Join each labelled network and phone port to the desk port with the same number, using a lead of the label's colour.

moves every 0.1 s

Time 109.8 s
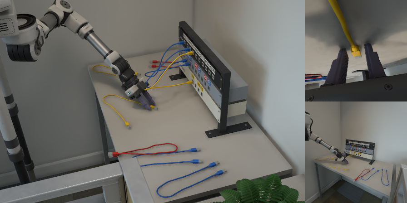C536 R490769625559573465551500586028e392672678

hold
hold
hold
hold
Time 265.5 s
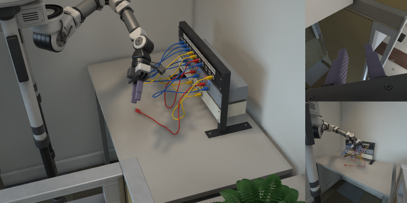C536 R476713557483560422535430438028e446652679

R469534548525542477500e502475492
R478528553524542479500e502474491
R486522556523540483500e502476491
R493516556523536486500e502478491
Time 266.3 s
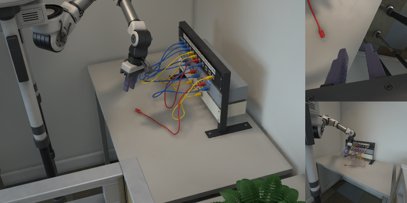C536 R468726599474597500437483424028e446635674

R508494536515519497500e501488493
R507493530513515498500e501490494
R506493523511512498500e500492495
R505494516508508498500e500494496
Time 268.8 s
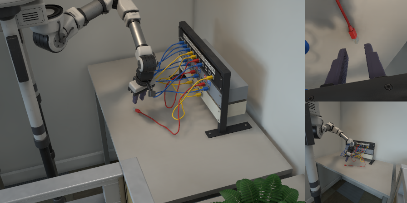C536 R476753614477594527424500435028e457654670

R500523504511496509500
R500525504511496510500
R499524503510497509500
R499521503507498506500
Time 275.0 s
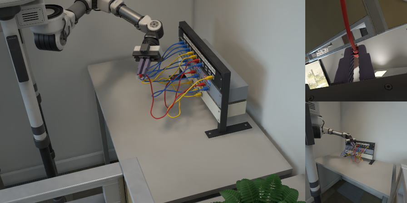C536 R483702586476539411594486469010e426662691

R516491489494487513500
R517492489494487513500
R517493489494487514500
R517494488495488514500
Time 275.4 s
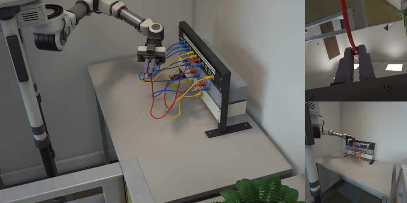C536 R490699581486528405599503487010e427665690

R517495488495488514500
R517495488495488514500
R517495489495487514500
R518496490495487514500
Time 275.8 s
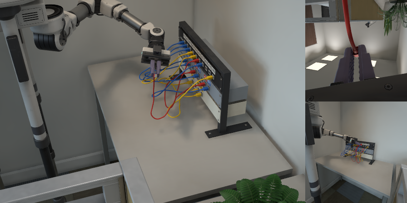C536 R497697576499519402597523504010e429667690

R519497492495488514500
R519498493495488514500
R519498494495487514500
R519499496495487514500
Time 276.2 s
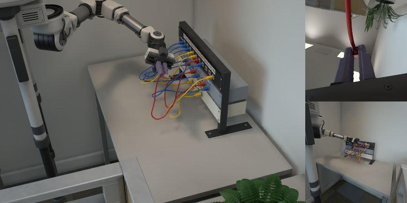C536 R505696573514513402589543518010e431669689

R518499498495488513500
R511500499496492508500
R504500500
hold
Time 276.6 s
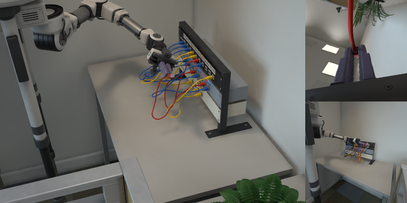C536 R509696573522510403582552524010e431671689

hold
R507500501498495505500
R514501502495489510500
R517502505494487513500
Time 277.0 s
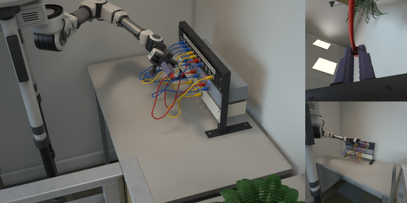C536 R513696574530508405574560529010e430672689

R516503508493487513500
R515504509493486512500
R513505510493486512500
R512504511492486511500
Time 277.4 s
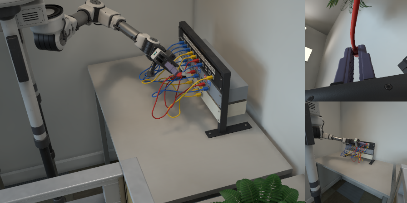C536 R519698578547506412556575534010e427678690

R511504512492486511500
R510505513491486511500
R509505513491486511500
R508505513491486510500
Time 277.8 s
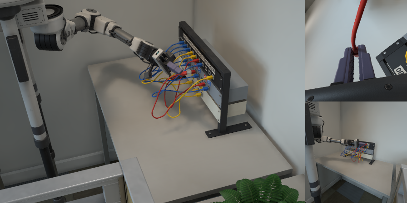C536 R523700583563504422536587533010e421689690

R507504513491486509500
R506505514490486509500
R506505514489486509500
R507505514488487508500
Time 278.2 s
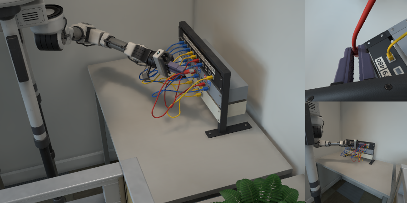C536 R525702589577502436518595525010e413704687

R507505514488487508500e485539483
R506505514488487508500
R506505514487487507500
R506505514487487507500
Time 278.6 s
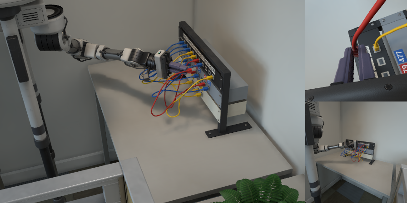C536 R528705595587500451505599509010e407720678

R508506514487488506500
R517511513492493504500
R526516511
R529519509
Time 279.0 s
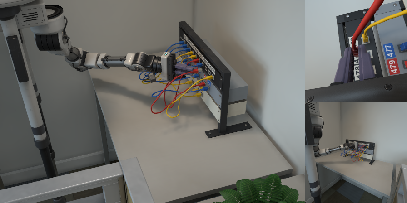C536 R536710600591500459499600500010e406730670

R525517507
R515510504
hold
hold
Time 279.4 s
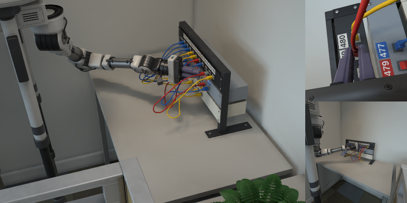C536 R541713601591500459500600500010e411730670

hold
hold
hold
hold
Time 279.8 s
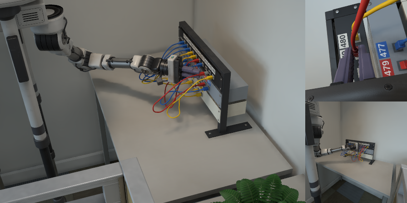C536 R541713601591500459500600500010e410730670

hold
hold
R504501501500499500500
R507501501500498500500
R508501500500498500500
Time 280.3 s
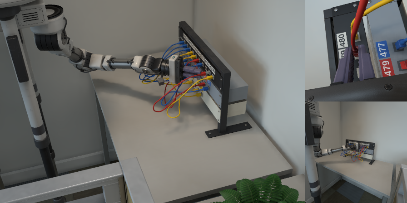C536 R543713601592500460500600500010e411731669

R508500500
R509500502500499500500
R508501503
hold
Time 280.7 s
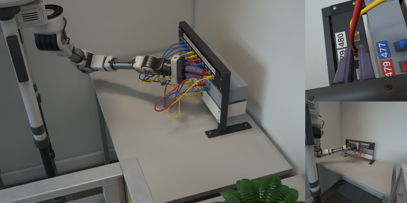C536 R545713602592500460500600500010e413731667

R506501502500499500500
hold
hold
R505501502
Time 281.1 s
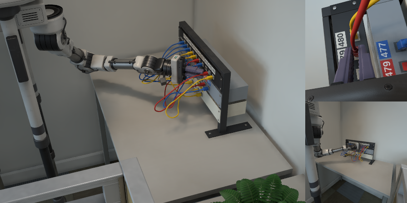C536 R545713602592500461500600500010e413731667

hold
R506501502
R508501503
R510501504
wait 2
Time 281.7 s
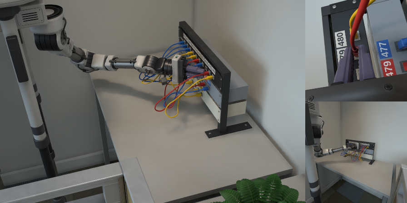C536 R546713602592500460500600500010e414731668

R507501502500498500500
hold
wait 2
R507501503
R509501503
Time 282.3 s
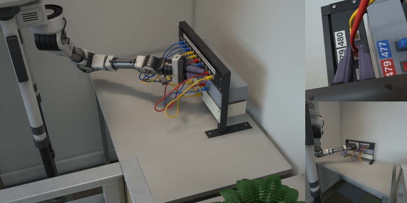C536 R546713602592500460499600499010e414731668

R511502504e507500497
R513502504500497500500e508500496
R514502505e508502495
hold
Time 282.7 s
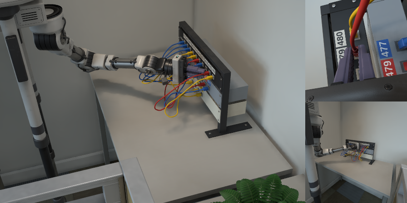C536 R546713602592500461499600499010e415730668

hold
hold
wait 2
R507501502501499500500
R501501500501500500500
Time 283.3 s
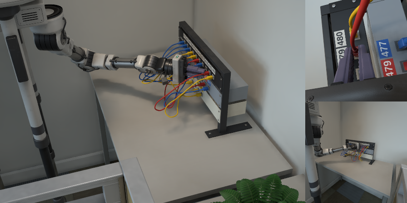C536 R546713602592501460499600500010e415730668

R500501500
hold
R500501500
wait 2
R500501500500500500514
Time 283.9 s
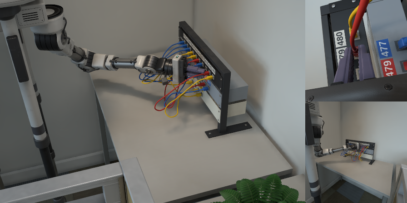C536 R546713602592500461500600500010e414730668

hold
hold
hold
hold
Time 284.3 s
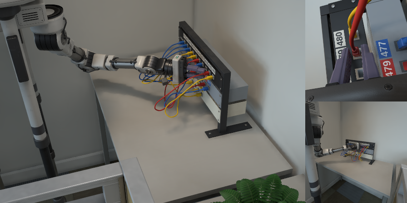C536 R546714602592500461500600500024e414730668

hold
R498499500
R488498504
R477496508500499500526
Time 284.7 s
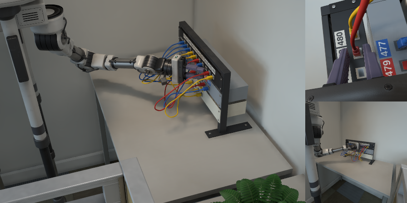C536 R544713603592500460500600500024e412730669

R471488506500498500500
R470479499500497500500
R471467490500496500500e488507495
R471458484500495500500e499509491
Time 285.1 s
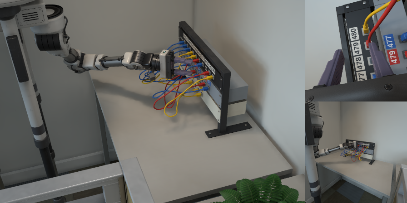C536 R532705603593500465500600500049e403732668

R472455482499494500500e508510488
R474458483500494500500
R480465487500495500500
R485474490500496500500
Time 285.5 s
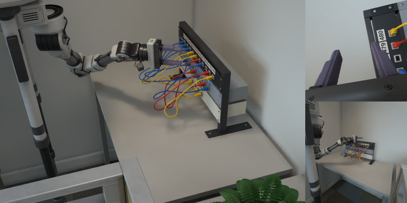C536 R521688596596501472499600500050e408736664

R492486494
R497495498
hold
hold
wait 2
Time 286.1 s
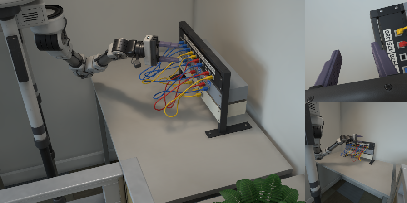C536 R519685594597500474499600500050e411736662

hold
R501500499
hold
hold
hold
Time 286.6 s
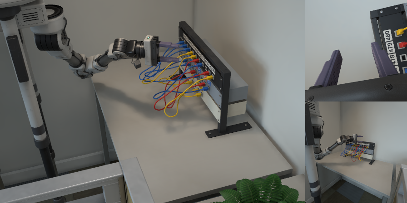C536 R519685594597500474499600500050e411737662

hold
hold
hold
hold
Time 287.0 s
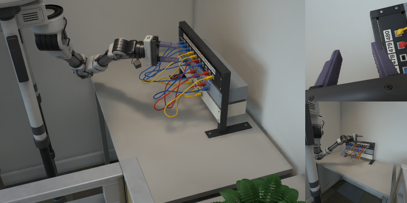C536 R519685594597500474499600500050e411737662

hold
hold
hold
hold
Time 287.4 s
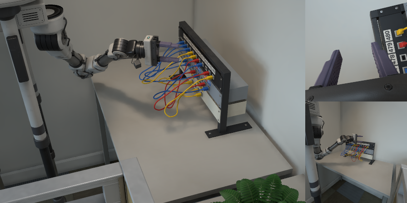C536 R519684594597500474499600500050e411737662

done
